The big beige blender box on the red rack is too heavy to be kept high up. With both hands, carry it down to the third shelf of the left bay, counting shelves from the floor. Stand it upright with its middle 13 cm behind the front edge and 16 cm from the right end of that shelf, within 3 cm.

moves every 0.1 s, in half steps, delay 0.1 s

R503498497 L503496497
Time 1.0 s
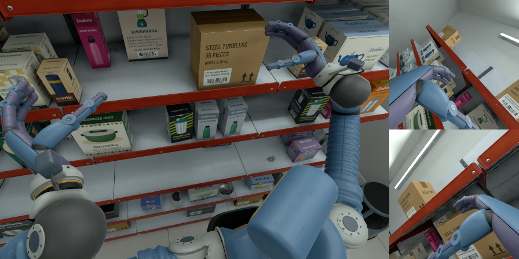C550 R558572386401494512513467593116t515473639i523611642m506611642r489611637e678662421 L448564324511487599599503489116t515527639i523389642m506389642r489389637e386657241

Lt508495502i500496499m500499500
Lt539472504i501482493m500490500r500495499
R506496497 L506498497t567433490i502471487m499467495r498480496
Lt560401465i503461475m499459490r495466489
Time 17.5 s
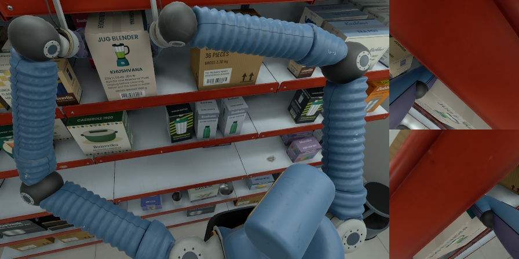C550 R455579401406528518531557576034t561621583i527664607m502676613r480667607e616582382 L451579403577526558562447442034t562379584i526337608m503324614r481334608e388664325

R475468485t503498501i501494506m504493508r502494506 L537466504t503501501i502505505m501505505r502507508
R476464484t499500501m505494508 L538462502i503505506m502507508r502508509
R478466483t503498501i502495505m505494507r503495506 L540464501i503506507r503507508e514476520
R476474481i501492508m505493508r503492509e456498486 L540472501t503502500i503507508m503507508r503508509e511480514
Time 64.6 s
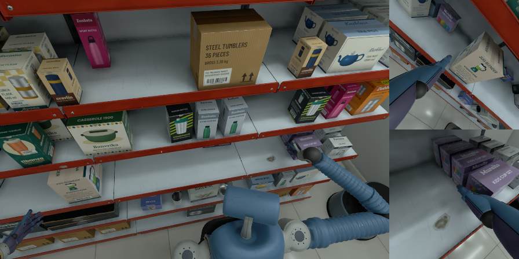C550 R646777431439578515562536569033t562620583i527661611m503674615r482659617e755769335 L355743320579532552560441445032t562380584i527339611m504328618r482337612e410763202

R503496495498500501500m501498502
R502490485496498501500
R503482472492498502500
R502476460489498505500
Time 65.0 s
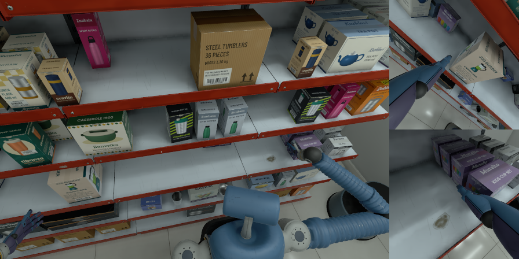C550 R646776430439578514562537569032t562620583i527661611m504672617r482659617e755769335 L355743320579532552560441445032t562380584i527339611m504328618r482337612e410763202

R503472456487496506500
R503472451487494506500
R503468449486494504500
R501466444485494504500
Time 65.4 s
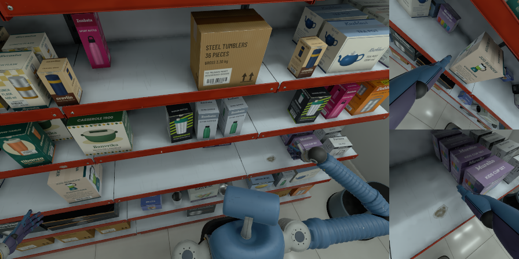C550 R646771421436576506559545567032t562620583i527661611m504672617r482659617e756769332 L355743320579532552560441445032t562380584i527339611m504328618r482337612e410763202

R503464441483494507500e498510494
R510464437485496506500
R520464435487496506500
R528468434490496503500
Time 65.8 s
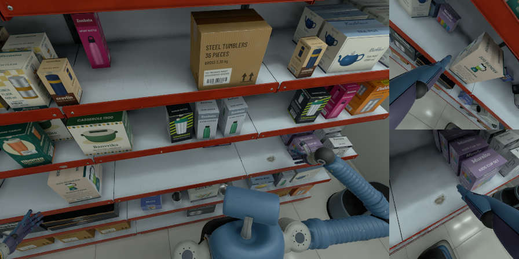C550 R646764408433574496555554564032t562620583i527661611m504672617r482659617e756771330 L355743320579532552560441445032t562380584i527339611m504328618r482337612e410763202

R532474442
R529480455498498501500e501526466
R522486467e499522480
R512492482498498501500
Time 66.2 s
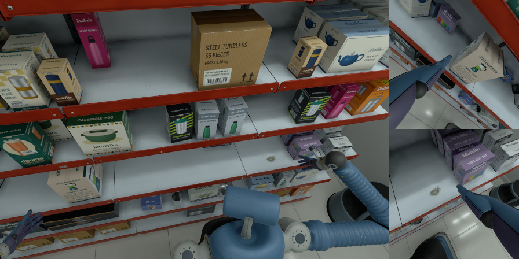C550 R651759396432573492554557562032t562620583i527661611m504672617r482659617e756775323 L355743320579532552560441445032t562380584i527339611m504328618r482337612e410762202

hold
hold
hold
hold
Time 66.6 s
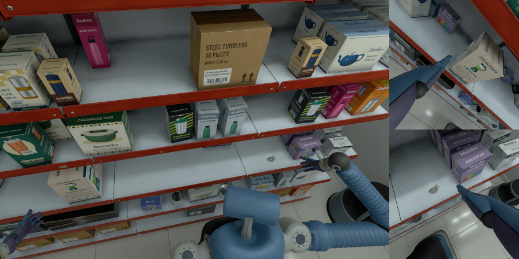C550 R653758394432573491553558562032t562620583i527661611m504672617r482659617e756777322 L355743320579532552560441445032t562380584i527339611m504328618r482337612e410762202

R504498499
hold
hold
hold
hold
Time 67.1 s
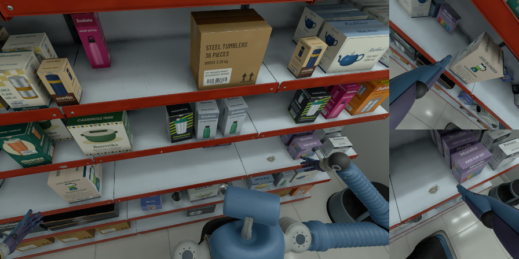C550 R653758394432573490553558562032t562620583i527661611m504672617r482659617e756777322 L355743320579532552560441445032t562380584i527339611m504328618r482337612e410762202

hold
hold
hold
hold
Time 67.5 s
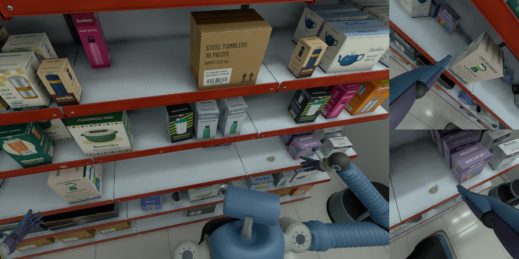C550 R653758394432573490553558562032t562620583i527661611m504672617r482659617e756777322 L355743320579532552560441445032t562380584i527339611m504328618r482337612e410762202

hold
hold
hold
hold
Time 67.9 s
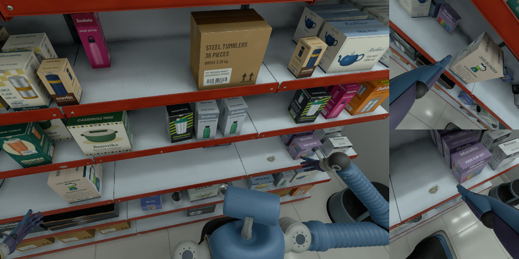C550 R653758394432573490553558562032t562620583i527661611m504672617r482659617e756777322 L355743320579532552560441445032t562380584i527339611m504328618r482337612e410762202

done
